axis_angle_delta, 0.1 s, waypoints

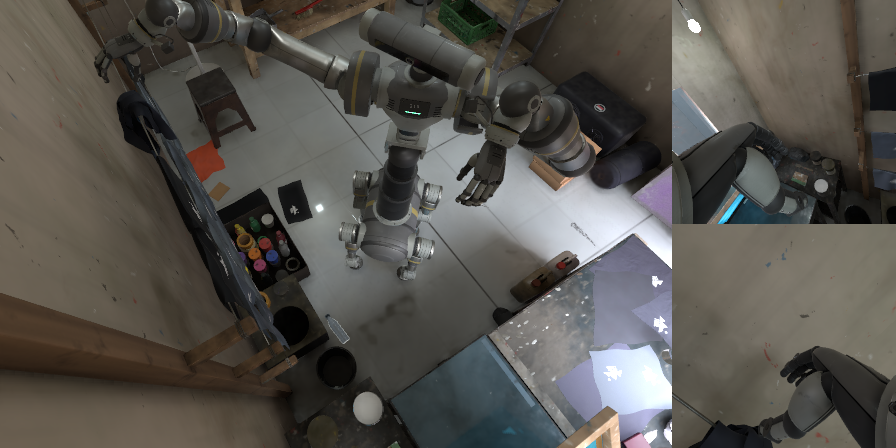R 354 -750 1573, 32 -33 -89, 61 -64 46, 56, tips 13 5 104, 18 73 105, 3 74 105, -11 74 102, -23 73 92. L 484 131 1551, 16 -33 -93, -99 -9 -14, 50, tips 13 -8 104, 17 -70 106, 4 -71 106, -10 -71 102, -23 -73 92. Camera 953 -10 2253, -42 -13 -90, -24 97 -3

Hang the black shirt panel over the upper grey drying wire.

right position: -2.7 4.1 0.3; rotation: 0.79 0.61 0.01 1.0; gripper: 5.5; thumb: 0.0 -0.1 0.0; index: 0.0 0.0 0.0; middle: 0.0 0.1 -0.1; ring: 0.1 0.0 -0.1; little: 0.0 0.1 0.0
left position: 0.0 0.0 0.0; gripper: 5.0; thumb: 0.0 0.0 0.0; index: 0.0 0.0 0.0; middle: 0.0 0.0 0.0; ring: 0.0 0.0 0.0; little: 0.0 0.0 0.0
